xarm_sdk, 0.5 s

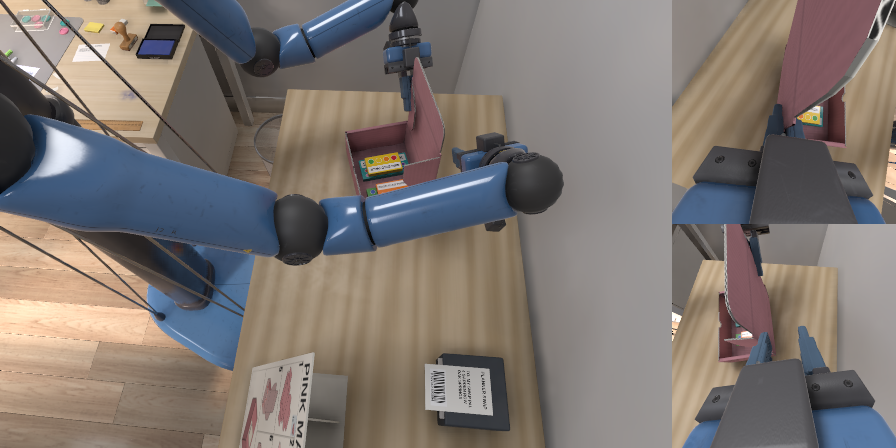R 649 -7 984, -6 73 -68, 99 15 8, 40. L 571 191 901, 10 -71 -69, -99 -14 0, 8. Base. Camera 430 -447 1591, -4 45 -89, 100 -1 -5
right.set_servo_cartesian([649.2, -6.6, 984.1, 173.3, -46.6, 103.5])
right.set_gripper_position(362)
left.set_servo_cartesian([570.8, 191.3, 900.6, 179.8, -46.2, -81.5])
left.set_gripper_position(68)
base.move(0.0, 0.0, 0.0)

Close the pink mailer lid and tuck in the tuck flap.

right.set_servo_cartesian([637.0, 68.2, 1039.8, 166.1, -46.8, 108.1])
left.set_servo_cartesian([571.2, 191.3, 899.3, 179.8, -45.9, -81.3])
left.set_gripper_position(0)
base.move(-0.2, 0.0, 0.0)
